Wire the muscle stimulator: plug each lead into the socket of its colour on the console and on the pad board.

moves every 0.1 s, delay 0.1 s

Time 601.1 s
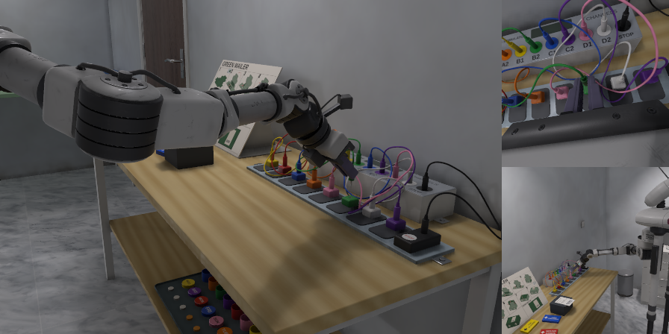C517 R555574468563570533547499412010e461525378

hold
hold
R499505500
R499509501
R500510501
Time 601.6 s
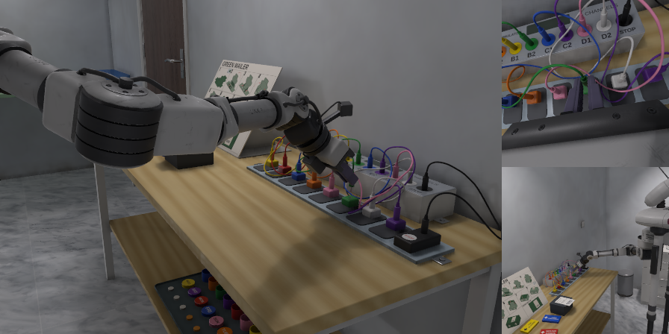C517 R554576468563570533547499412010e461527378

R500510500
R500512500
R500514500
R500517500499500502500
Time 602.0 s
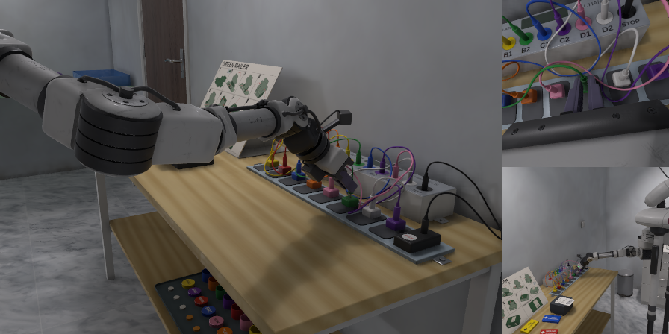C517 R554580468564570533547499412010e461529379

R500519500498500503500
R500518500
R499513500
R500506500499500502500e502496501
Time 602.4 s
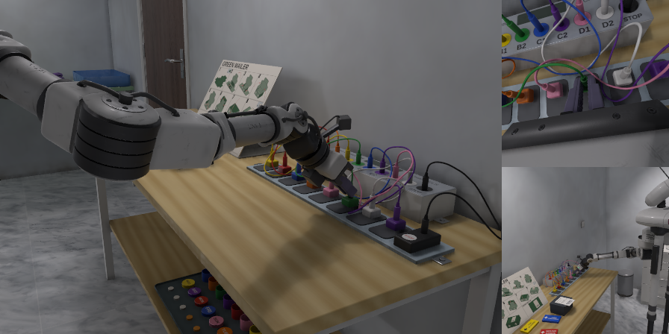C517 R554581468564570533547499412010e460530379

R500499500500500501500e502494499
R500498500
hold
hold
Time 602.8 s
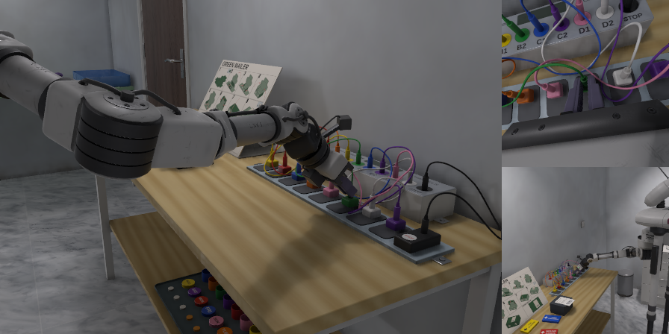C517 R554581468563570533547499412010e461529379

R500498500500500500530
hold
hold
hold
R499499500
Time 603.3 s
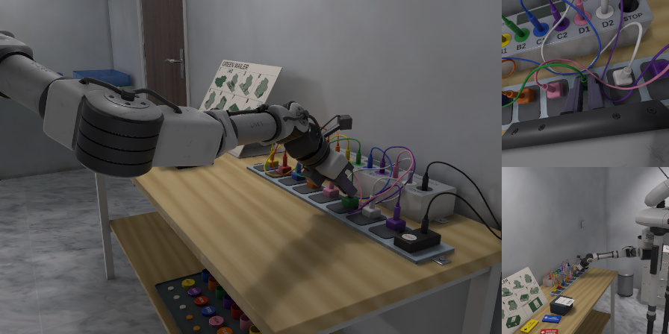C517 R555581468563570533547499412016e461529379

hold
R499498500
R495487497
R490474494
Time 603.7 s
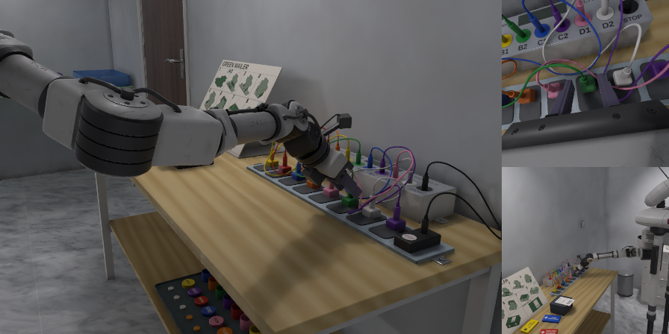C517 R554580468563570533547499412040e461528378

R483463490
R477458488e491479477
R472458485e488478475
R469461483e485479474
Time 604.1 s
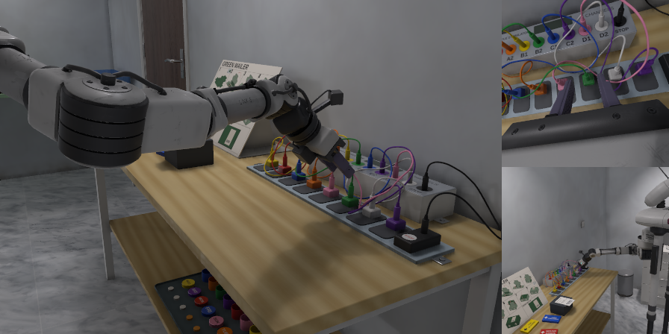C517 R548566465563570533547499412040e458523371

R466465482e481483473
R465470481e480484475
R469477484e481487478
R476484487
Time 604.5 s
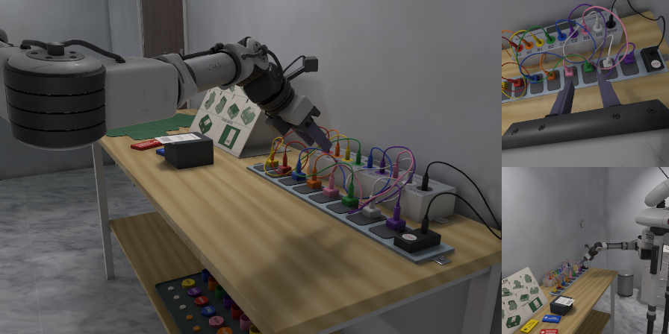C517 R534551457563570533547499412040e450515360

R487492493
R495497498
hold
hold
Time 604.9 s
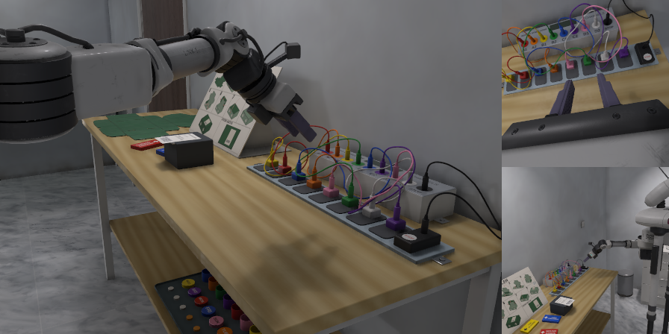C517 R527547454563570533547499412040e446513356

hold
hold
hold
hold
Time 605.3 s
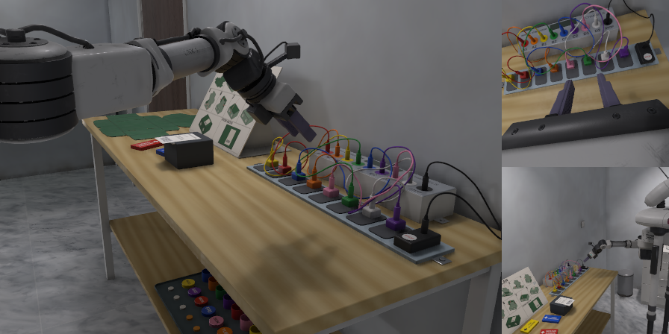C517 R527547454563570533547499412040e446513356

hold
hold
hold
hold
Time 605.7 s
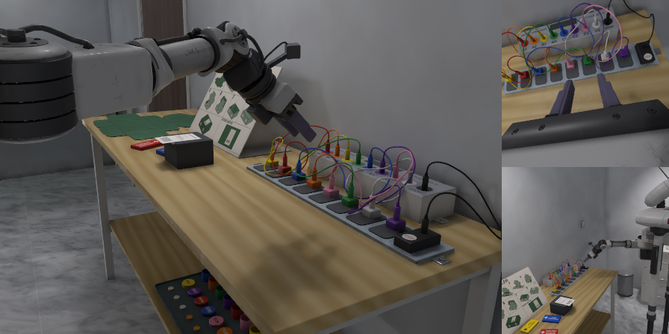C517 R527547454563570533547499412040e446513356

done
